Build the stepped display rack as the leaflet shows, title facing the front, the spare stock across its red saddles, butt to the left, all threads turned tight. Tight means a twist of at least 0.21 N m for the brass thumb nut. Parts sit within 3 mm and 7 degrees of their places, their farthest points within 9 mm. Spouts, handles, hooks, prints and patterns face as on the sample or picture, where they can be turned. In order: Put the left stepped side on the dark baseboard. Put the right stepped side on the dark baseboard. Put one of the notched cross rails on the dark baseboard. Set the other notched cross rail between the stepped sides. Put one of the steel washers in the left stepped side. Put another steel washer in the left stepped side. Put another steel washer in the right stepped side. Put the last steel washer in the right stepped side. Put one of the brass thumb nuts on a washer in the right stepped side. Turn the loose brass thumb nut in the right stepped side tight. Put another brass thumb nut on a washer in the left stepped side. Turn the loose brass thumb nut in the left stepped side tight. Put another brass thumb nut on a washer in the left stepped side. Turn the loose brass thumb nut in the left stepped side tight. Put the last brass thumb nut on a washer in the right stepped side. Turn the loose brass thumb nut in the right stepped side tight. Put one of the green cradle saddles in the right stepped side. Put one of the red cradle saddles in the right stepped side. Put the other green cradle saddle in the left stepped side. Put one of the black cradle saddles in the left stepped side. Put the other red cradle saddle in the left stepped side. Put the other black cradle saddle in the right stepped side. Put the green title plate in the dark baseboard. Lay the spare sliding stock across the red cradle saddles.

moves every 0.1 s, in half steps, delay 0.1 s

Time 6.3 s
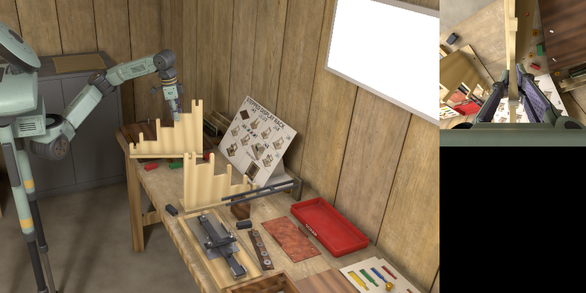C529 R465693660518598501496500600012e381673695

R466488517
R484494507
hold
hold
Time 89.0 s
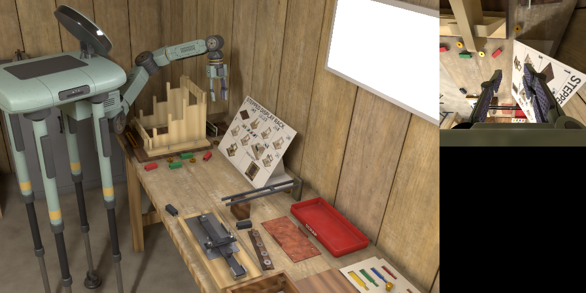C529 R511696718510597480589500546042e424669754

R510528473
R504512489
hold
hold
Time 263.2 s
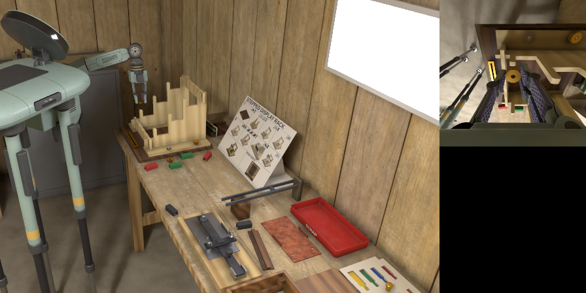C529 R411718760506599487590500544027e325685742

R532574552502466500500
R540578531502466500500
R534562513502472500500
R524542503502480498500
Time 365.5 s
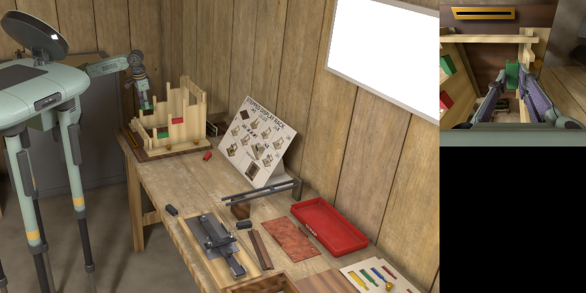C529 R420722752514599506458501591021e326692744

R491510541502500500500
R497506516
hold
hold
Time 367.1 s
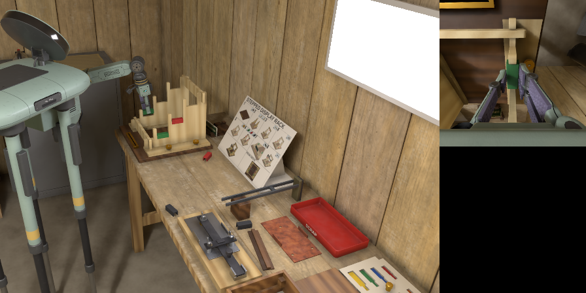C529 R420733761514599507459500591021e325698745

R502524500
R502512498
hold
R500502500
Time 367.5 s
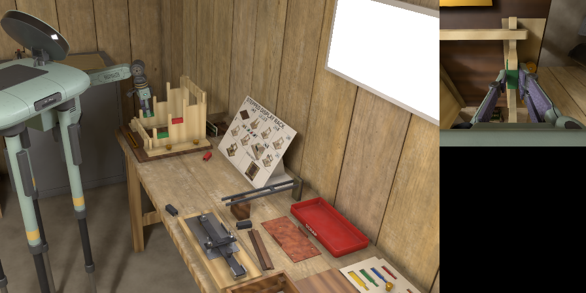C529 R420737761514599507459500591021e325701746

hold
R500508500
R500518500
R500524500
R500524500
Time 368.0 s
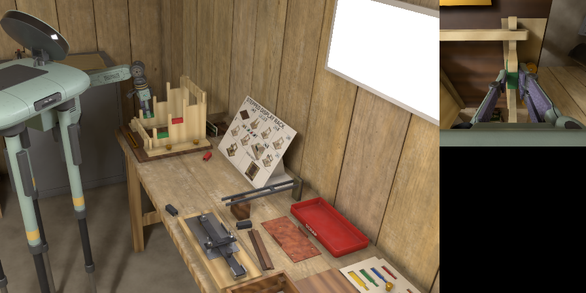C529 R420739761514599507459500591021e324701746

R500518500
hold
hold
R500512500500500502511
R500504500
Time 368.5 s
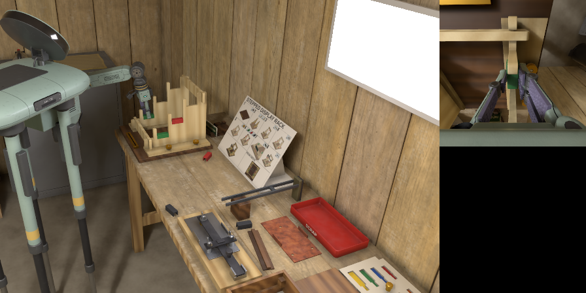C529 R420739761515599507459500591021e324702746

hold
hold
hold
hold
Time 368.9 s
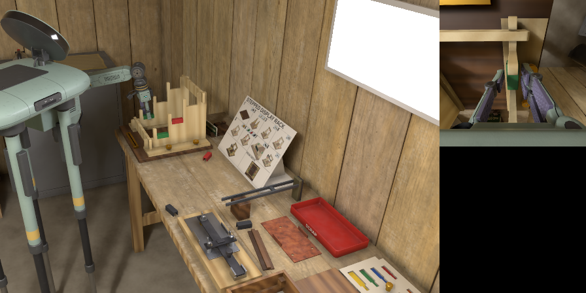C529 R420740761514599507459499591032e325702746

R498484500
R498468498500500500510
R498460498
R498458498
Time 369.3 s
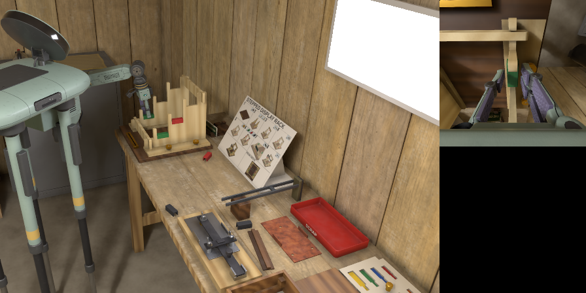C529 R420737761514599507459499591033e325700746

R499456496498496500500
R500448490498492502500
R501430478497484503500
R504416464499478504500
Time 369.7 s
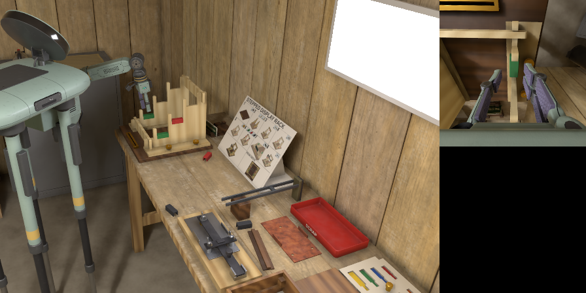C529 R420727759513599506456500590042e326694745

R511420441497472505500
R517438422494470507500
R522462407494468507500
R524482399495468505500
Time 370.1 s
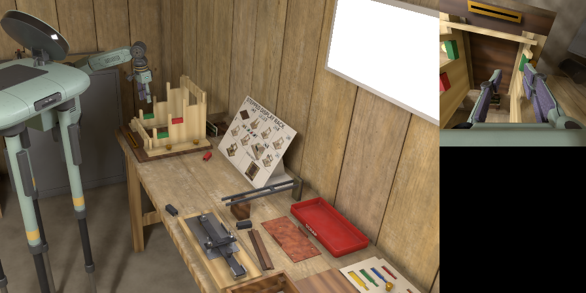C529 R422710747508599506439500580042e332682743

R524498397495470505500
R526510397495472505500
R528520396493472505500
R526524395493472503500e551490499
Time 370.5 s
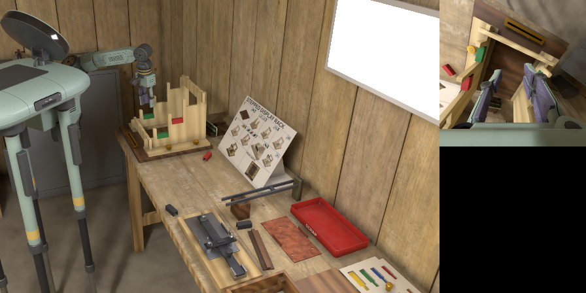C529 R427709725503600505423499564042e340673740

R526528395493472503500e559500502
R526530399491472502500e566514506
R524530397491470502500e569516504
R522528396491468502500e573518501
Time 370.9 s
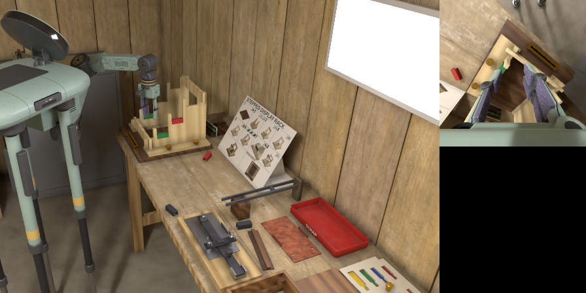C529 R433714703500600501411500546042e353672740

R522526398491468502500e575514495
R524526397491468502500e579520492
R526526399492468500500e579518486
R526524397492468500500e581522483
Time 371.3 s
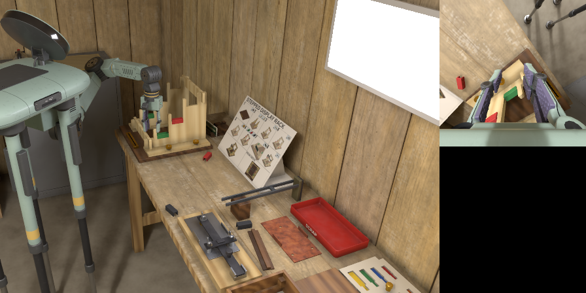C529 R438720680498600495403499523042e370675739

R526524395492470500500e585520477
R530524396492470500500e588524472
R530524400492470498500e583524467
R530524400492470498500e572510460
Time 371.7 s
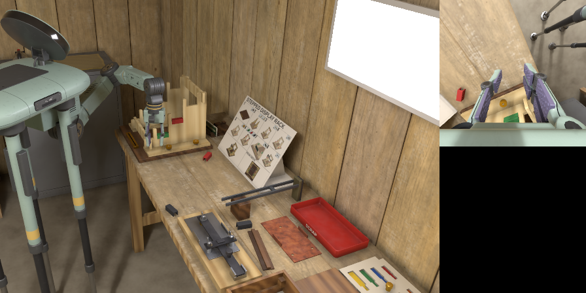C529 R444726658499600490400499500042e388679734

R530524400492472498500e573512454
R532524398492472498500e576520449
R532526398492470498500e569512443
R532526398493470496500
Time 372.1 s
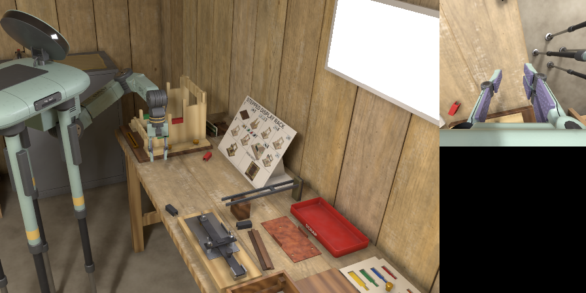C529 R450731636503599485402499479042e405682723

R532524398493472494500
R532524398493472494500e554496430
R533524401493472496500e558522431
R533526401493472496500e557530424
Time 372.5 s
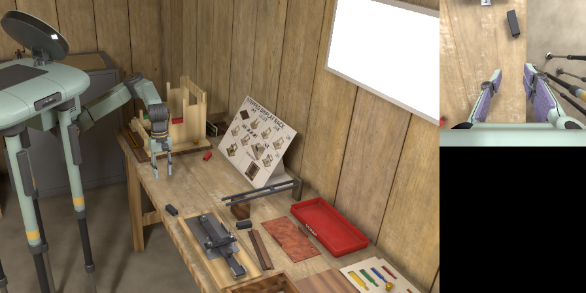C529 R457736614508598482409500459042e418681708

R533528405493472494500
R529526414495476495500
R522520437497482495500
R514516462497488497500
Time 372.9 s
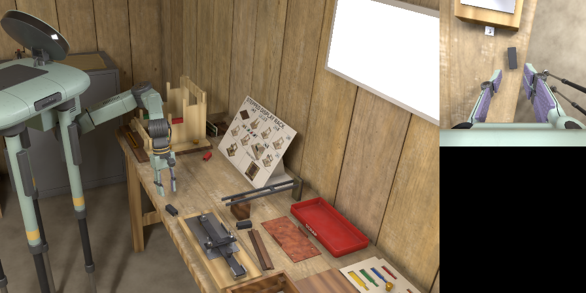C529 R463742593514597480419500442042e429685692

R510508484
R505502497
hold
hold
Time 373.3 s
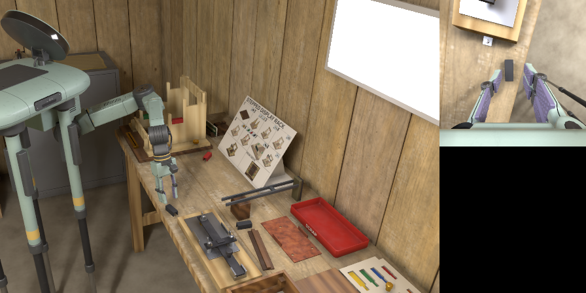C529 R465744588516597480422500437042e431685687

hold
R503510503
R505522505500498500500
R507532508
R507532508500498500490
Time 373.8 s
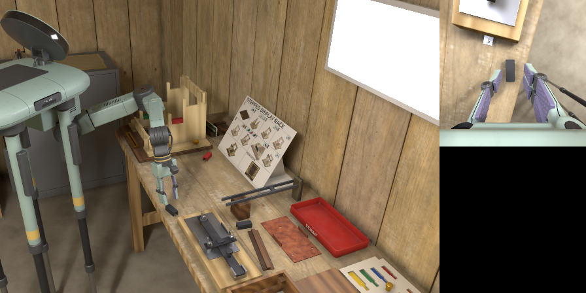C529 R466747588516597480422500437042e431686687

R505528505
R502522500
R498524500
R498528500
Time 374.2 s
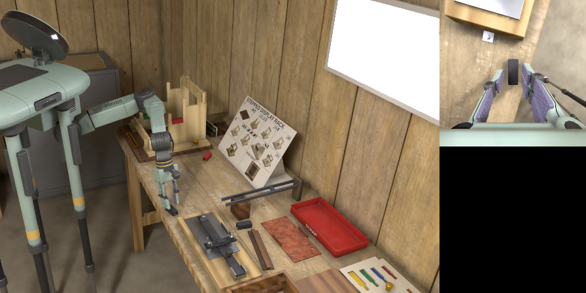C529 R467753589516597480423500436033e432689688

R500524500
R500518500
R500510500
hold
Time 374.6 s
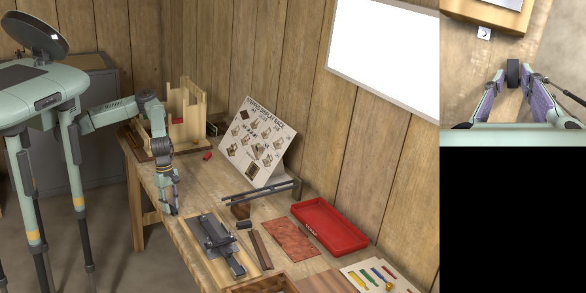C529 R467758589516597480423500436032e432691688

hold
R500500500500500498480
hold
R500500500500500500500
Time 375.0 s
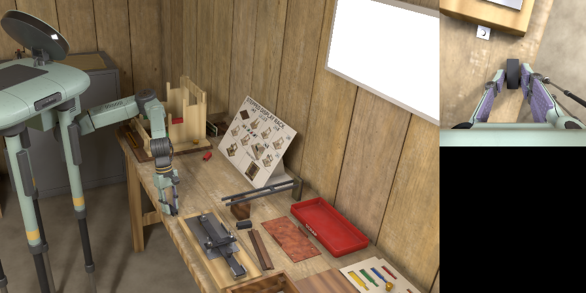C529 R467758589517597480423500436031e432691688

hold
hold
hold
hold
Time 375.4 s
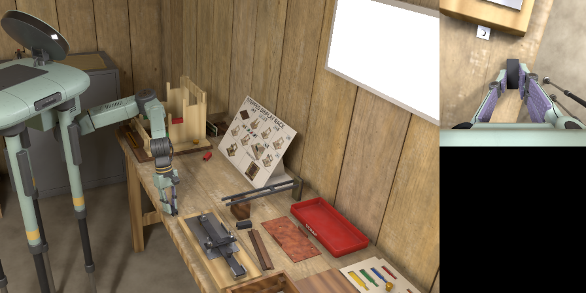C529 R467758589517597480423500436022e432691688

hold
R500486500
R500474500
R501472504
